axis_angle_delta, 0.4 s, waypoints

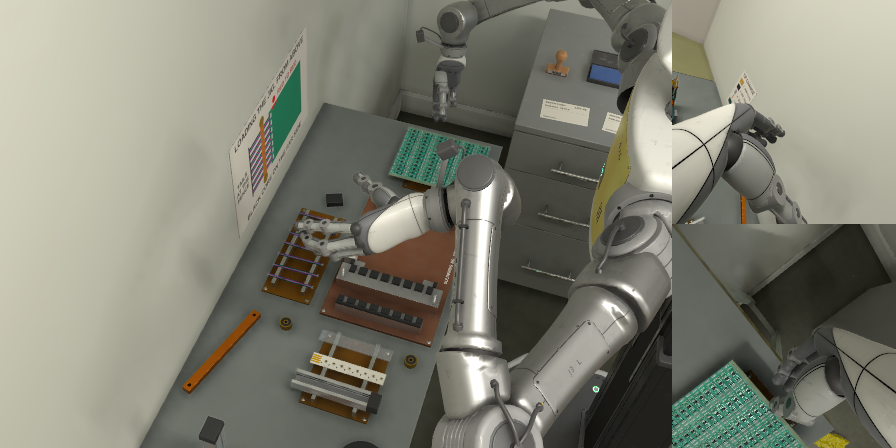R 475 -493 65, -19 82 -54, 13 -52 -84, 15, tips 16 34 135, 26 66 136, 6 66 135, -11 43 71. L 534 278 554, 84 -43 -33, -40 -90 16, 104, tips 9 10 133, 25 -112 135, 7 -113 135, -11 -113 131. Base. Camera 318 1043 1465, 17 -62 -77, -96 -28 1

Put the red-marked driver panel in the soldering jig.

right position: -0.1 0.0 -0.5; rotation: -0.99 -0.03 -0.16 0.5; gripper: 1.6; thumb: 0.0 0.0 -0.1; index: 0.0 0.1 0.0; middle: 0.0 0.1 0.0; ring: 0.0 0.1 0.0
left position: 0.0 0.0 0.0; rotation: -0.58 -0.82 -0.01 0.1
base: 0.0 0.0 0.0
